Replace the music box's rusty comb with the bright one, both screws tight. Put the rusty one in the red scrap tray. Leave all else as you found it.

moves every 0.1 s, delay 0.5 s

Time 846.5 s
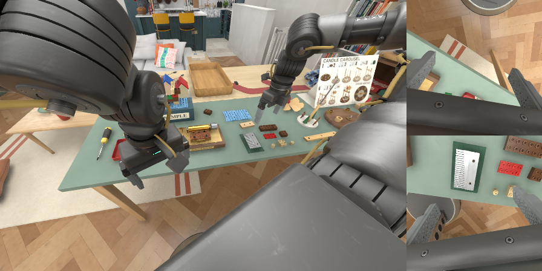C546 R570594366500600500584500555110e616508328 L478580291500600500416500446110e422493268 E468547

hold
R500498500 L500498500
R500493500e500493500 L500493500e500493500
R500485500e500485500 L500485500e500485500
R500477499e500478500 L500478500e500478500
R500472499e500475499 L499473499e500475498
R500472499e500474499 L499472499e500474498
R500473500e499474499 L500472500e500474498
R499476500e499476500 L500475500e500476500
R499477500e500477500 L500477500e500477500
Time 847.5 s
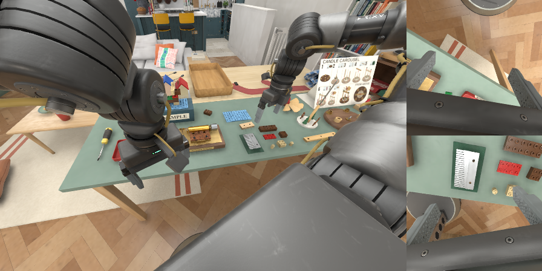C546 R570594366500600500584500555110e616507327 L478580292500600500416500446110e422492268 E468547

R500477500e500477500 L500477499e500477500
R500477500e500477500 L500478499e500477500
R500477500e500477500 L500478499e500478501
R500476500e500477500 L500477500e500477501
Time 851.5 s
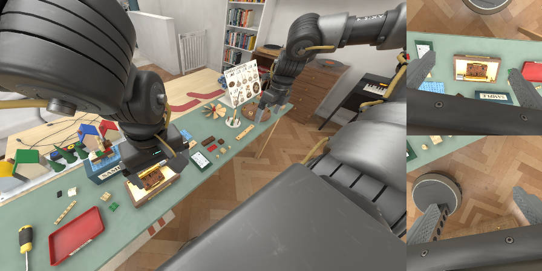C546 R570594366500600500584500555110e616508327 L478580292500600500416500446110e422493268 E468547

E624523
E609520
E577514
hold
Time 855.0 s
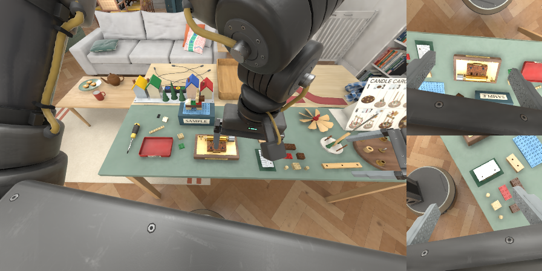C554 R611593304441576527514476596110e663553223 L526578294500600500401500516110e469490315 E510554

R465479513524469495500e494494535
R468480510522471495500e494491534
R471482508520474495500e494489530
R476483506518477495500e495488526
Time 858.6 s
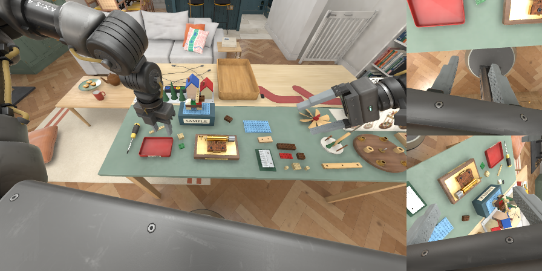C554 R576573316430570511431429512110e657548260 L462602328500600500599500489047e404513326 E510554

L461520520500445501500
L461521520500445501500e476519488
L461522520501445500500e477518487
L461522520501444500500e480518488
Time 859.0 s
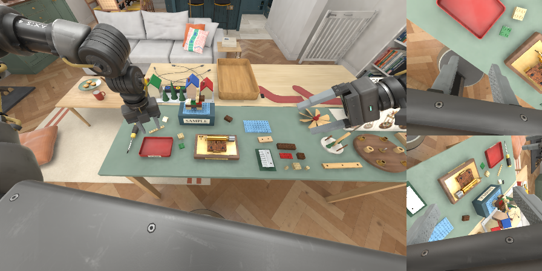C554 R576573316430570511431429512110e657548260 L447610335501600500581499558047e390521322 E510554

L462522520500445500500e483518490
L462523520500445500500
L461524521500445501500
L461524521501445501500
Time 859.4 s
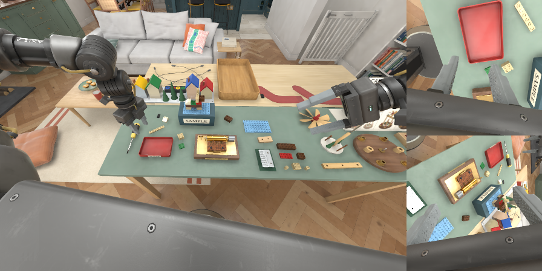C554 R576573316430570511431429512110e657548260 L431618343500600500520500598047e381528317 E510554

L462523520501446500500
L463523519501446500500e493514495
L466521518500451500500
L471517516500458501500
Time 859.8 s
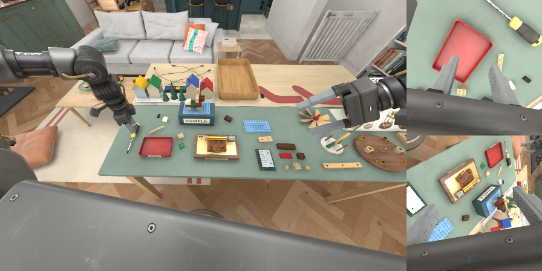C554 R576573316430570511431429512110e657548260 L416627351500600499449501586047e374536313 E510554

L478513512500469500500
L486508508501479500500
L492504503501489500500
L498501501
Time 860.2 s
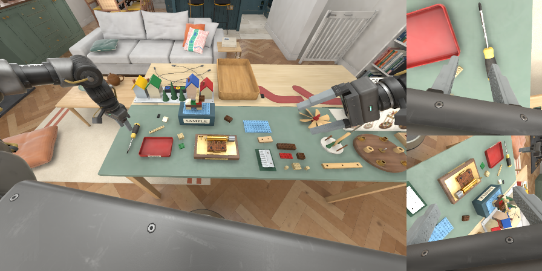C554 R576573316430570511430429512110e657548260 L402636358500600500405500532047e372542312 E510554

hold
L501500500
hold
L501506502
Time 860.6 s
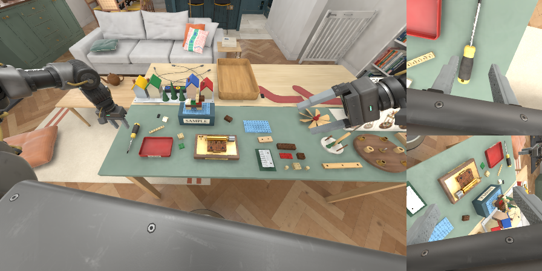C554 R576573316430570511431429512110e657548260 L395640361500600500400500499047e371545312 E510554

L503517505500501500500
L505528508
L506535510500502500500
L506535510500502500500
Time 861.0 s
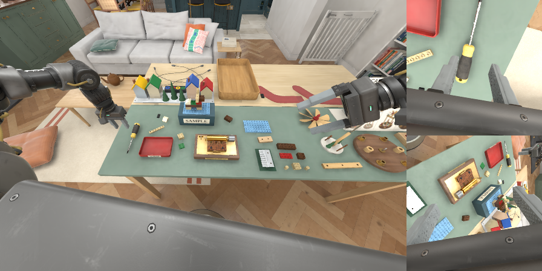C554 R576573316430570511431429512110e657548260 L395640362500600500400500499047e371545312 E510554

L504529507
L502522504
L501517501
L501516501
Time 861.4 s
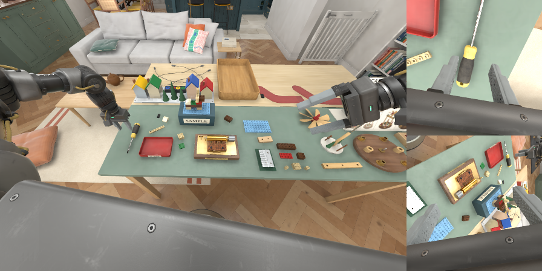C554 R576573316430570511431429512110e657548260 L397649364500600500400500500047e375550315 E510554

L500516501
L500517501
L500516500
L500512499500500500460
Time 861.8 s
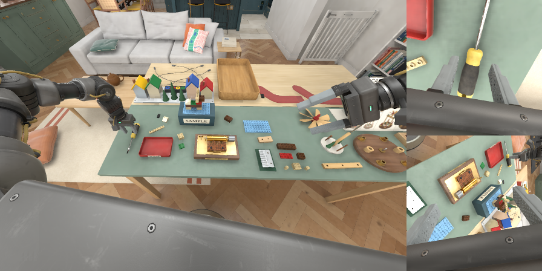C554 R576573316430570511431429512110e657548260 L398659366500600500400500502047e378556319 E510554

L500506499500500500460
L500501500500500500460
L500499500500500500466
hold
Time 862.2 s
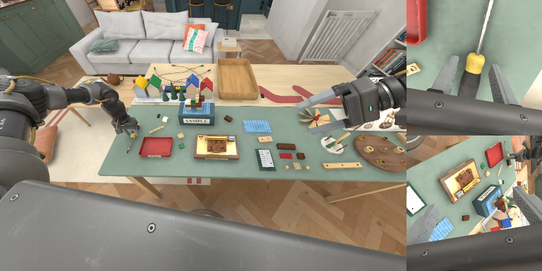C554 R576573316430570511431429512110e657548260 L398665366500600500400500502047e380560320 E510554

hold
hold
hold
L500492500
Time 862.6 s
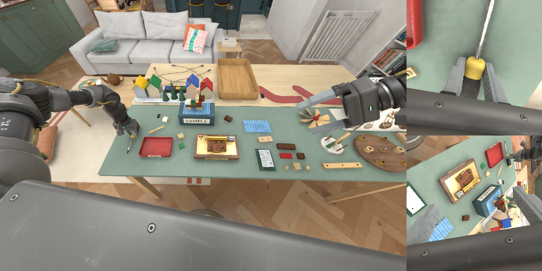C554 R576573316430570511431429512110e657548260 L398667366500600500400500502027e381561320 E510554

L500478500
L502460500500501500500e491475494
L505444499501502500500e488466491
L515438496502506498500e486464489
L529444491503511495500
L545453487505518492500
L558462484507523490500
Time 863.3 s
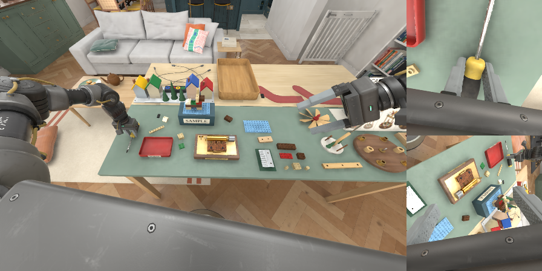C554 R576573316430570511431429512110e657548260 L398662366500600500400500502027e379557318 E510554

L567466482509527489500
L571468480509528488500e498489497
L572468479509528487500e503489501
L571469479509528487500
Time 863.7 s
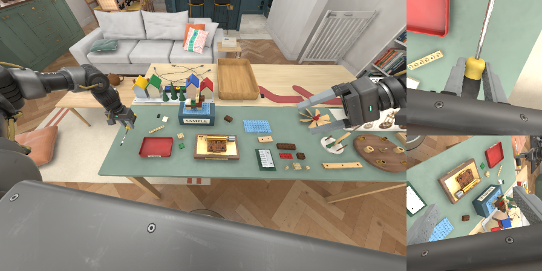C554 R576573316430570511431429512110e657548261 L405640364504600503401504512027e373545314 E510554

L572468478509528487500
L572467478509528487500
R493499502500500499460 L572467478509528487500e516492514
R481497505500500499460 L571468478509528488500e520490517
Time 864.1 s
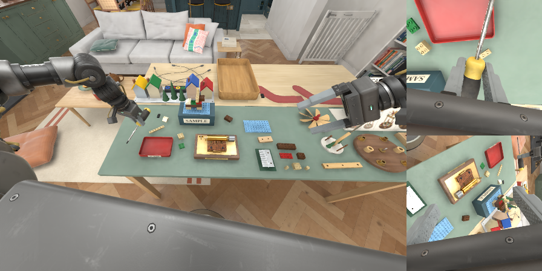C554 R576573316430570511431429512110e657548261 L430627358520597511412513546027e372541312 E510554

R464495510500500498460 L571468477510528488500e524490519
R448493515500500498500 L571467477509528487500
R438492519500500498461e468486554 L570467477509528487500
R432491520500500498500e463479555 L570467477509528487500
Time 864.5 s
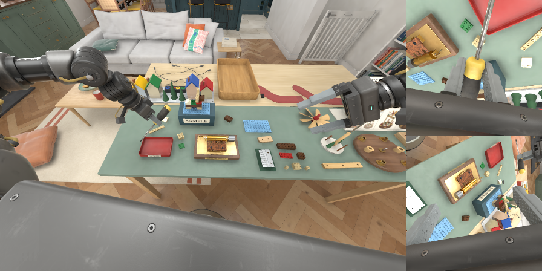C554 R576573316430570511430429512110e657548261 L457614350540591512437517576027e377538316 E510554

R437491519500500498500e460477550 L565469477509526488500
R443492515500500498500 L559472478508524489500
R456494512 L547477482506519491500
R469496509500501499500 L533484488504513494500
